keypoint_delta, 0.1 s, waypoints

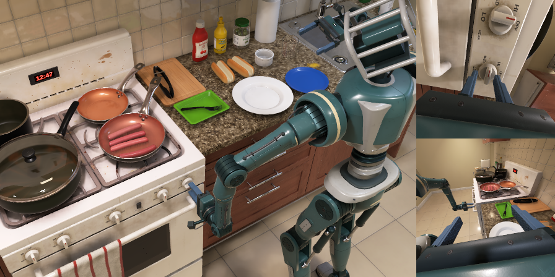R 409 1008 1583, -87 31 -39, -45 -16 88, 110. L -37 1428 1196, -53 1 85, 1 -100 1, 36. Camera 2272, 1 69 72, 100 -2 0

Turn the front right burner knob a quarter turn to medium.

R500500500 L530501453500455500498541500
